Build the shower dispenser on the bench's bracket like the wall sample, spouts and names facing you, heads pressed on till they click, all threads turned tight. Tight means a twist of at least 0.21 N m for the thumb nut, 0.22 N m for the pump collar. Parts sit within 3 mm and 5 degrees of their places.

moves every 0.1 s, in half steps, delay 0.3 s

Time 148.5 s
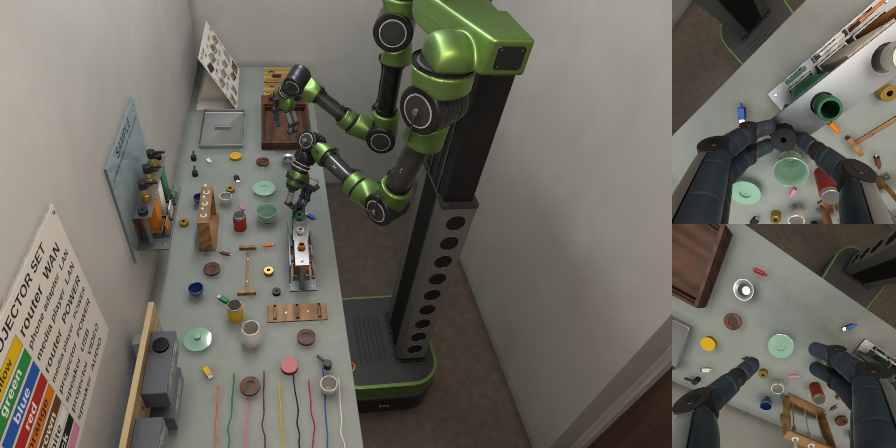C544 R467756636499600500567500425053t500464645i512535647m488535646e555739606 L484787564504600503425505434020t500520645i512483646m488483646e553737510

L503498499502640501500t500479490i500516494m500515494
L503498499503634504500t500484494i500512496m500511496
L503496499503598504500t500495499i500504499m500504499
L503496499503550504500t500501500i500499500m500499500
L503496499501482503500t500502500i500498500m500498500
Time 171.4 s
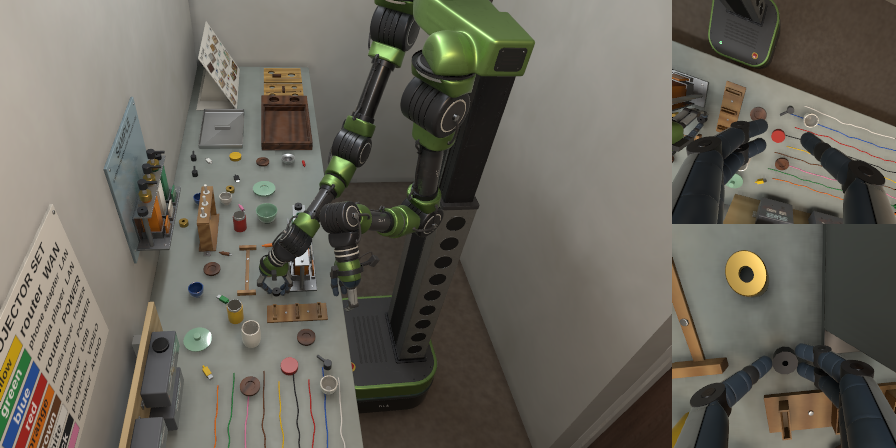C544 R470820496504600501599496511024t500480645i512520647m488520646e525724563 L520756441500600500536500407036t500527645i512474647m488474647e575738505

Rt500528485i500478490m500478490
Rt500524488i500480492m500480492
Rt500522489
Rt500521490
hold
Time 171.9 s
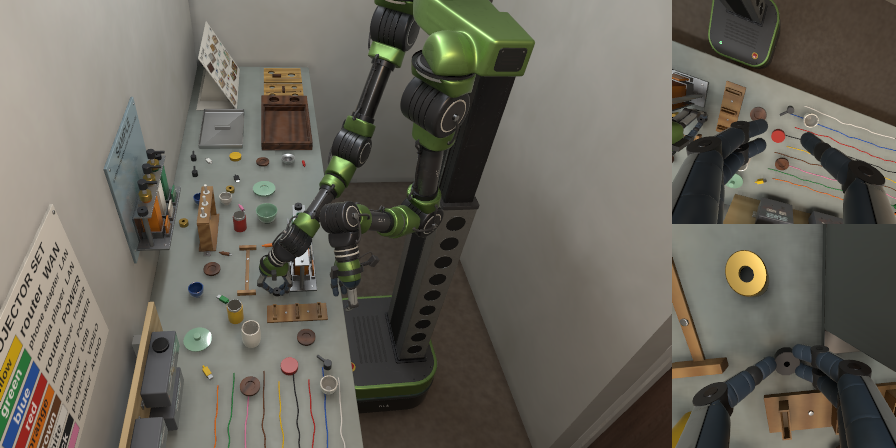C544 R470820496504600501599496511017t500484643i512517646m488519646e525724563 L520756441500600500536500407036t500527645i512474647m488474647e575738505

hold
R501474503
R500446500
R495420493502492496500
R491402486506482494500 L503498504
R499386488506470494500t500520491i500481492
R514372491506458494500
R537360506503448495500
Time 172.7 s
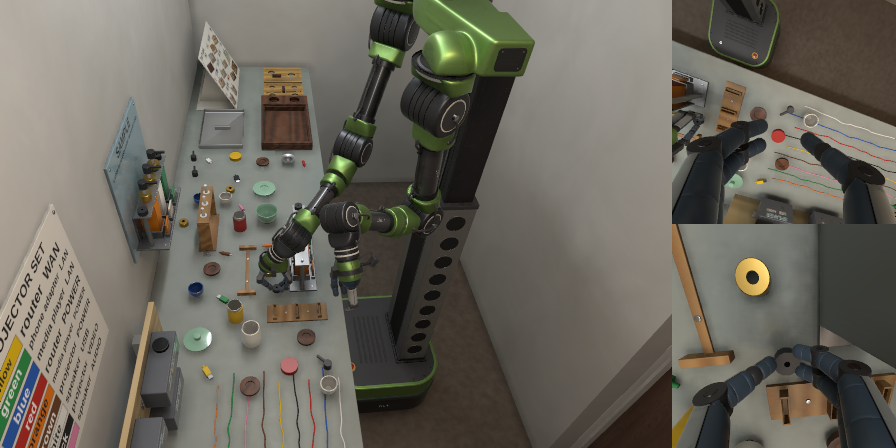C544 R469812496505600501599495513017t500484643i512517646m488518646e527726567 L520756441500600500536500407036t500527645i512474647m488474647e575738505

R562352520500438496500
R584358534497430496500
R597376543496426498500
R591416542496432498500
R574458535498444499500
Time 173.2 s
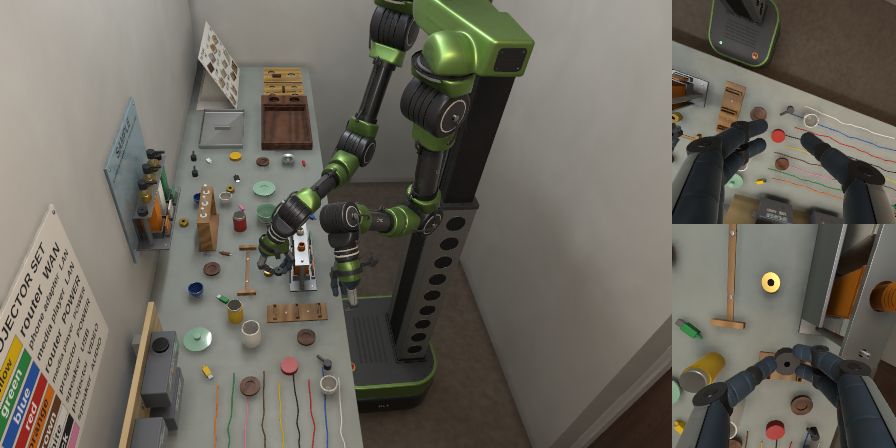C544 R474787495507600505590492542017t500484644i512517646m488518646e533731575 L520756441500600500536500407036t500527645i512474647m488474647e575738505

R549498524498462499500
R527522512
R512526507
R507520504
hold
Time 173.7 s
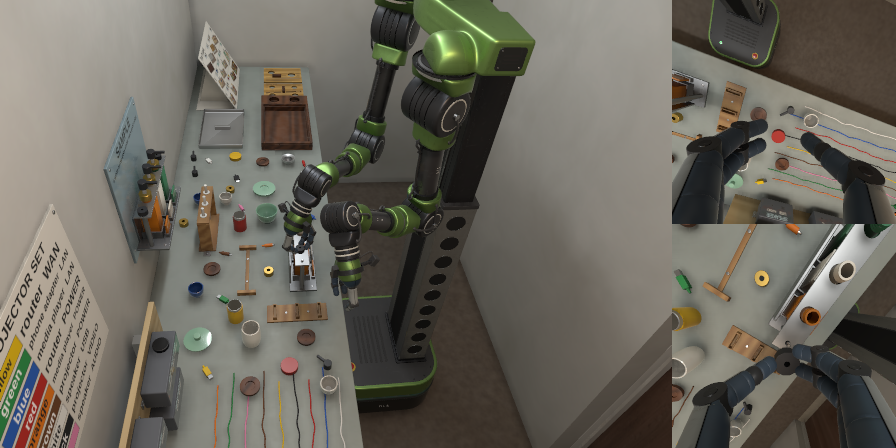C544 R489775502505600506567493574017t500484644i512517646m488518646e540735585 L520756441500600500536500407036t500527645i512474647m488474647e575738505

R503504504
hold
hold
hold
R501512503
